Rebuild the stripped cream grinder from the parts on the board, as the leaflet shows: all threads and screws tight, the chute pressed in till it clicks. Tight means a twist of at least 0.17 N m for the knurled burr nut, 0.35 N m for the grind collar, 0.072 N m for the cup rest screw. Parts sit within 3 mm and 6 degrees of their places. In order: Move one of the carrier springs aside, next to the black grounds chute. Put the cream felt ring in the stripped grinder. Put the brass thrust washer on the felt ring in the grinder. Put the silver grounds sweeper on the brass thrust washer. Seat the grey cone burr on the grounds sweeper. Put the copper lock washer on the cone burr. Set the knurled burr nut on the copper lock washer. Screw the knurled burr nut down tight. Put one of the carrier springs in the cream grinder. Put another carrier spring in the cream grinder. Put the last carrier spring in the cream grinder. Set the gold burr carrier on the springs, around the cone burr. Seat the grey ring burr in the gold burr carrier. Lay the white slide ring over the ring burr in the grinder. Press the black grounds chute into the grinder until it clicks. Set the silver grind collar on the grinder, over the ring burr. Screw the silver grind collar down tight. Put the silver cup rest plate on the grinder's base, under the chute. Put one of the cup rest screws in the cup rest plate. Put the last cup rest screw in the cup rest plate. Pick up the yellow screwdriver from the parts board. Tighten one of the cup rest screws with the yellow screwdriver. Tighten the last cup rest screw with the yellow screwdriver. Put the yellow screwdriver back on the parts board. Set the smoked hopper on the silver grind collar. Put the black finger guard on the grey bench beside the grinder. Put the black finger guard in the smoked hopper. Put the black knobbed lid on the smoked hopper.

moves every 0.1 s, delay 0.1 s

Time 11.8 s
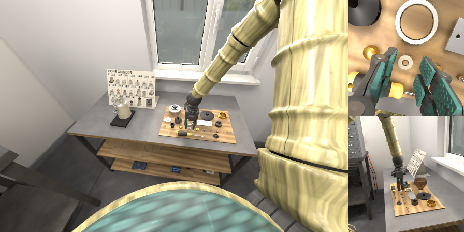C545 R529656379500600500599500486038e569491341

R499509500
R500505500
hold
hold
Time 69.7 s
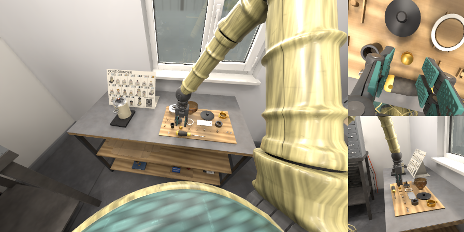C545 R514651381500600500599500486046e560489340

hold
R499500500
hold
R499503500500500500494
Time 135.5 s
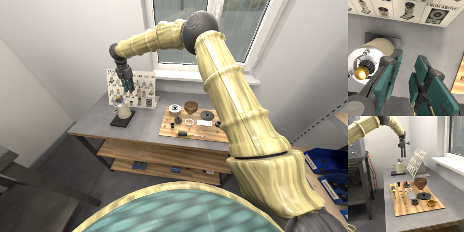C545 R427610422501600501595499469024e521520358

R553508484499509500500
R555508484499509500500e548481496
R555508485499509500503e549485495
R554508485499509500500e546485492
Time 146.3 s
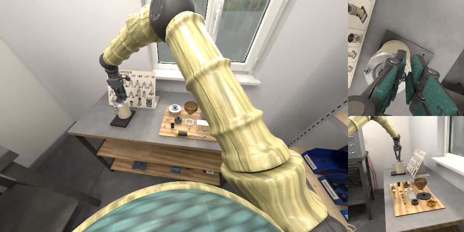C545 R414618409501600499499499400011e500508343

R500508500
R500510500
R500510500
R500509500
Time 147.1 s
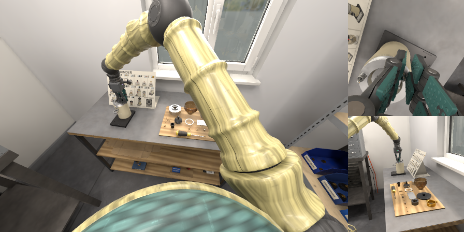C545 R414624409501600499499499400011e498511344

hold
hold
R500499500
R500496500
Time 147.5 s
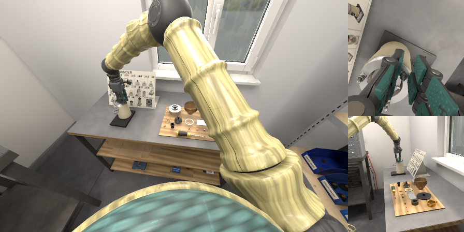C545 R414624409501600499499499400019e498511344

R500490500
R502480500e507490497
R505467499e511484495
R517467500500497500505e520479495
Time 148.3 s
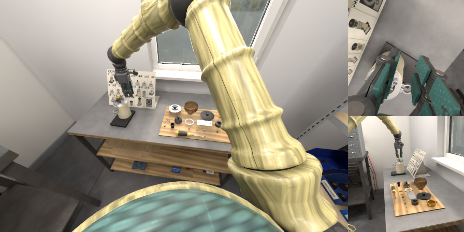C545 R430610410500600500512500401028e512500342

R552507502500488499500e543490506
R552508501500488500504e544493505
R553508502499488500500e544494504
R554507502499488499504e544496503
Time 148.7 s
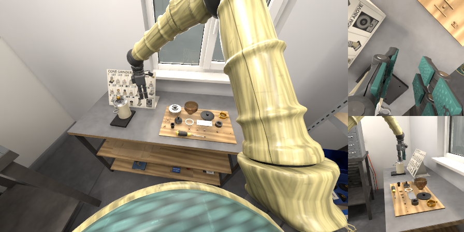C545 R456614410500600500532500405035e537495345

R553507502500488499500e545497502
R553508501500488500504e545499501
R553507502500488500500e545500500
R553507502500488499504e545502500
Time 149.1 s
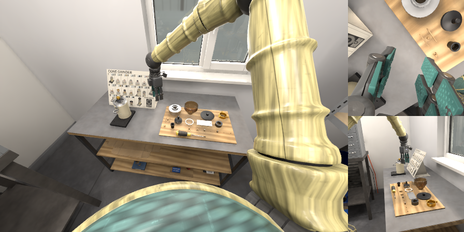C545 R479617411500600501549501413043e557494345

R553507502500488499500e545503499
R553507502500488499504e544505497
R553508502500488499500e544506496
R553508502500488500503e545507495
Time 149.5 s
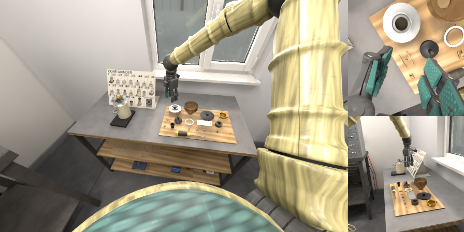C545 R500620412500600501563500422052e572495344

R552507502500488500500e544508493
R553507501500488499504e544510492
R553507502500488499500e544511491
R553507502500488499504e542512490
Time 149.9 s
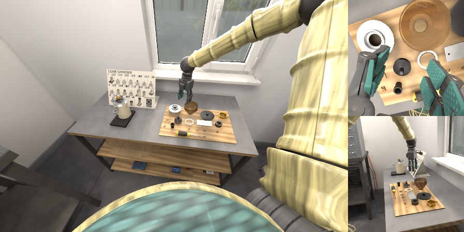C545 R523623413500600501576501435059e592499341

R553508502500488499500e542514488
R553507502500488500504e541515487
R553507501500488500500e540515486
R553507501500488499504e539516485
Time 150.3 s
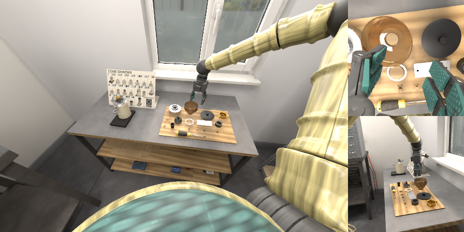C545 R546626413499600501587501450067e611505336

R552508502500488499500e537517485
R552508502500488499503e536518484
R552507502500488499500e535519483
R552509501500488499505e532520483
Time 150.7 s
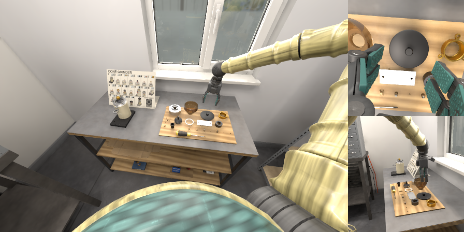C545 R569630414499600500594501467075e628513328

R551513501500487499500e530521484
R545519502500489499500e525521488
R538526502500493499500e518520494
R528532501e511518499
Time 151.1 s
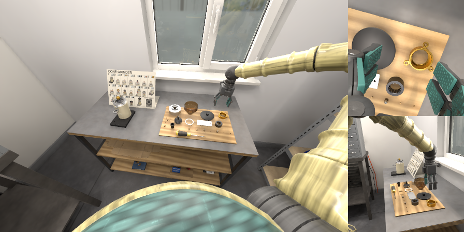C545 R592639415499600500599501485080e644525321

R520534501e506517504
R513530500
R508521500
R503511500
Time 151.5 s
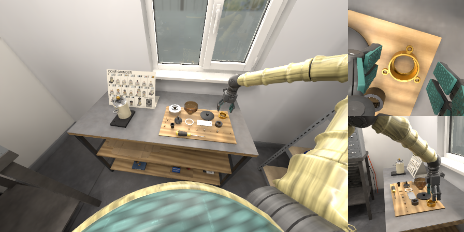C545 R599652415500600500599500485080e645531323

hold
R500500499
hold
hold
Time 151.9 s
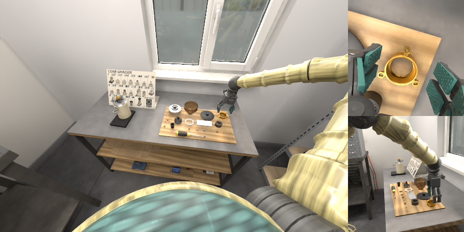C545 R599653415500600500599500485080e645531323

R497503500500499500492
R496508500500499500491
R497511500
R499511499
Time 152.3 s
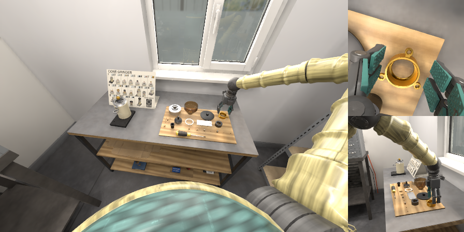C545 R598655415500600500599500486071e644531324

R499511499
R499510500e500506503
R499507500
R500503500
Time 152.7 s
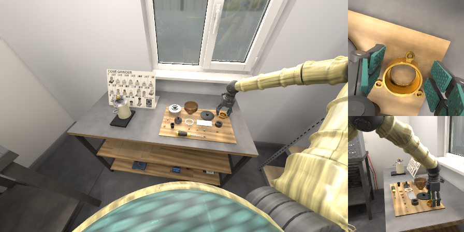C545 R598660415500600500599500486071e644533327

R500501499
R499500499
R499499499500500500483
R499499500
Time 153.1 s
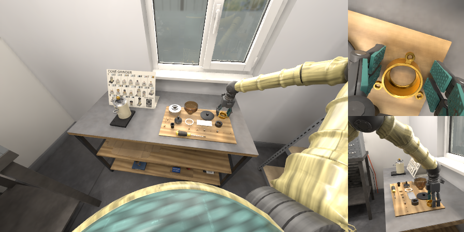C545 R598661415500600500599500486071e644534327

hold
hold
hold
R500496500
R500492499
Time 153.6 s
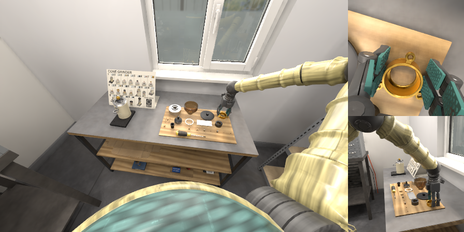C545 R598661415500600500599500486059e644534327

R499486499
R499483499
R499484500
R499489500e502498496
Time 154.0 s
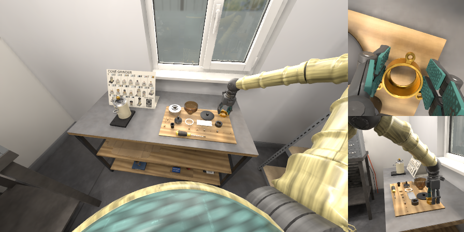C545 R598655415500600500599500486059e644532325

R499494500e502501498
hold
hold
hold
hold
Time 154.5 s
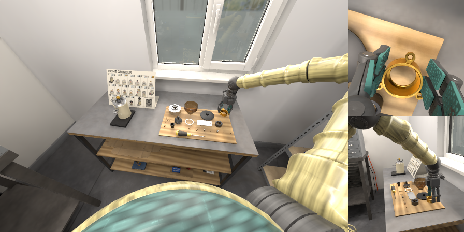C545 R598653415500600500599500486059e645531324

hold
hold
R499498499
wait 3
R498492500
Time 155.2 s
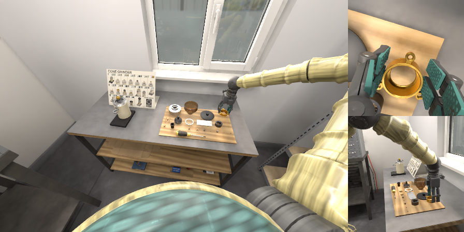C545 R598653415500600500599500486059e645531324

R496484500
R492470499
R486460499e499485492
R475456499e493481496
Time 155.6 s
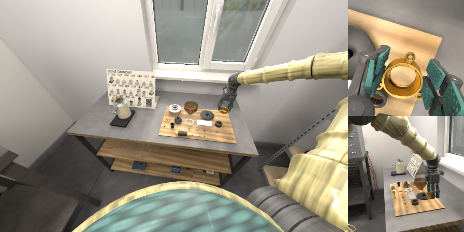C545 R596644415500600500599500486059e645528322

R465460500e484478503
R454471501e476478511
R447483501499501500500e471481518
R445489501500501500500e468483520
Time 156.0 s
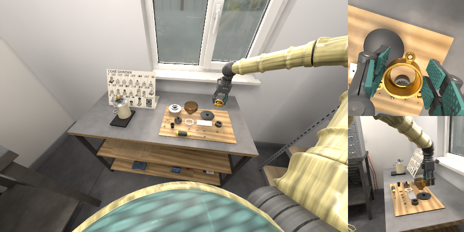C545 R577629415500600500599500485059e635517325

R444490501e467485520
R444491500e466487520
R444491501e465487519
R444491501e464489518
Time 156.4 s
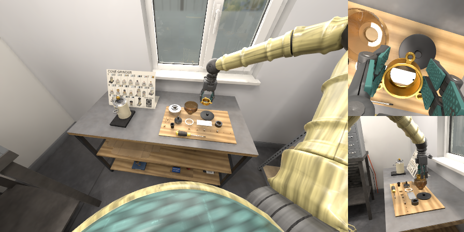C545 R556626416501600500599499485059e624512332

R444490501e463490518
R444491500500501501500e462491517
R444490501e461491516
R444491501e461493515
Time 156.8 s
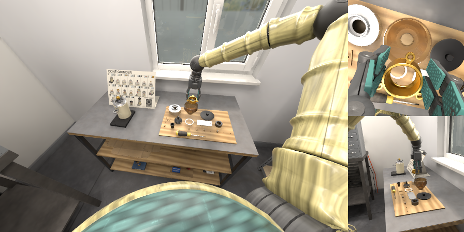C545 R529622416500600500599500484059e603506342

R444491501e460494514
R445491500e460495513
R445490500e460496512
R445490501e459498511
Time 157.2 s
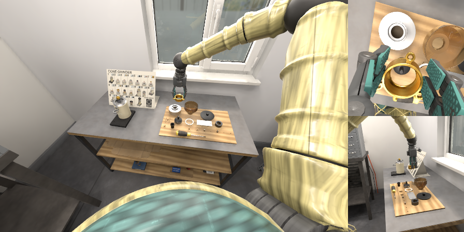C545 R507619417500600500599500484059e589504346

R445492501500501500500e458499510
R445491501e458500509
R445491501e458501508
R445491500e457502506
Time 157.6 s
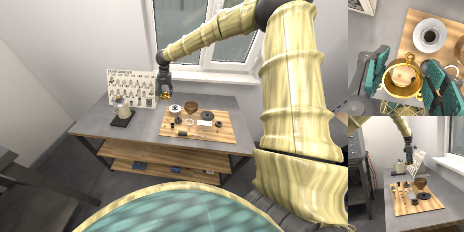C545 R483616418501600500598499483059e571503351

R445491500e457503505
R444492500e457505505
R445492501501501500500e457507504
R445493501
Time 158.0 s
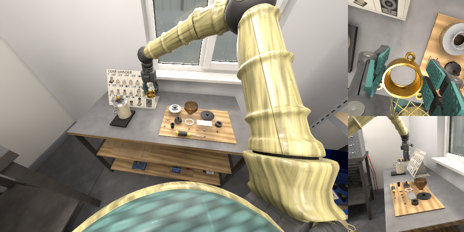C545 R456612418501600500598499482059e546506354

R445493501
R444495500500500501500e455513501
R445496501e456517501
R446498501e454518500
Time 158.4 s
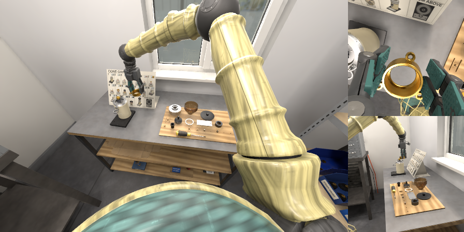C545 R435610419501600500598499482059e531510355

R445498501e452520498
R446501501501501500500e453523496
R451505501e456525495
R465515500e468524498
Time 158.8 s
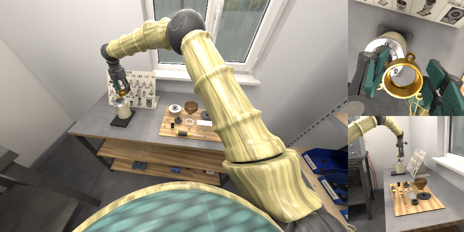C545 R412610419501600500598499481059e510519354

R481523500
R493523501
R498516501
R500508500
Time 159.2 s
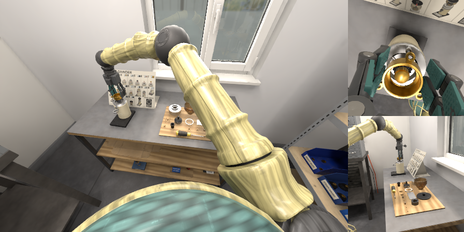C545 R403619420501600500598499481059e499528354

hold
hold
hold
hold
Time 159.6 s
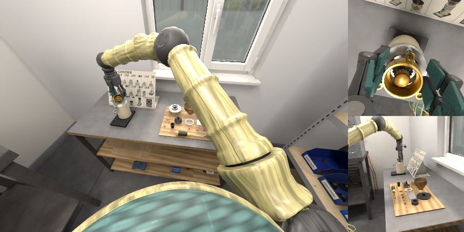C545 R404620420501600500598500481059e499529354

hold
hold
hold
R500500500
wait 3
R500501499
R499503499500500501500
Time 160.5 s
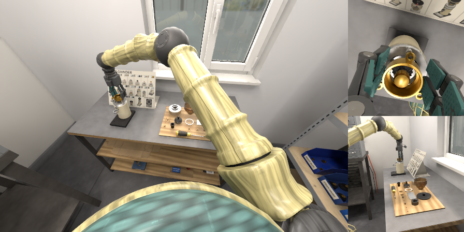C545 R404620420501600500598500481059e499529354

R499505499
R500505499
R500505499
R500505500
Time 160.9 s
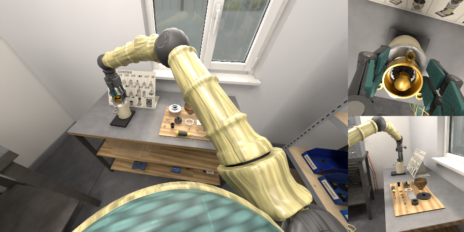C545 R403623419500600500598500481059e499530354

hold
hold
hold
R500499499501500500510
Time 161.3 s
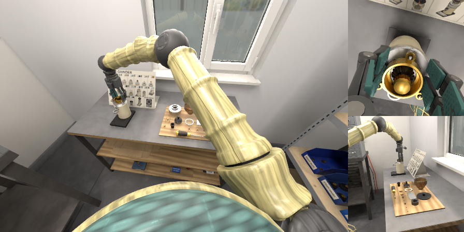C545 R403624420500600500598500481059e499530355

R500500499501500500507
hold
hold
R500499501
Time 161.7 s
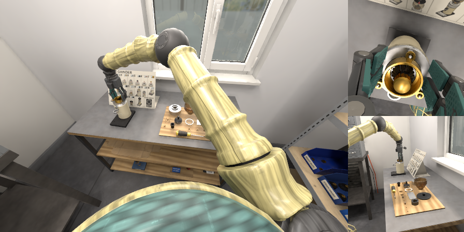C545 R403624419500600501598501481066e499530355

R500493500
R501485499
R504471499e507487498
R510463498
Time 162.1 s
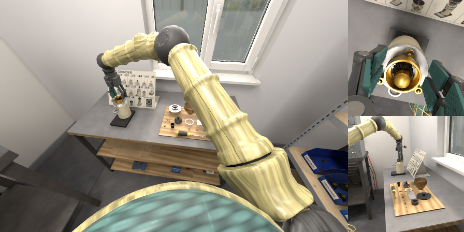C545 R404617419500600501598500481066e501527354

R527471495
R544487492
R553499491499499500500e550473504
R556505491e551478504
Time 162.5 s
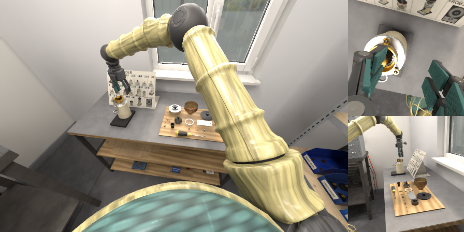C545 R417610417500600502598501481066e511516353

R555508491e549481502
R555509490e547483500
R554508490e546485498
R555508490499499499500e546487497
